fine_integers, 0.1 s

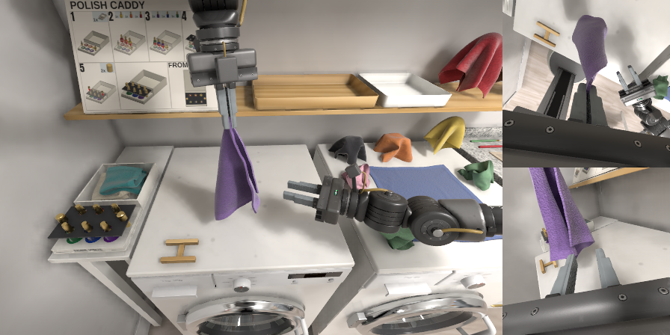R 493 -123 160, 45 89 -12, 89 -45 0, 29. L 504 19 354, -18 -6 -98, 27 -96 1, 3. Base. Head -3 41. Camera 134 -5 558, 75 -4 -66, -5 -100 0
49322,-12309,16014,-16539,-10178,-14643,2928,50353,1933,35450,30680,4136,-2864,259,0,0,0,-520,7204

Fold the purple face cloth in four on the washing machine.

49325,-12302,16015,-16539,-10178,-14643,2928,50342,1836,35514,30287,5239,-3458,0,-1,0,0,-506,7195
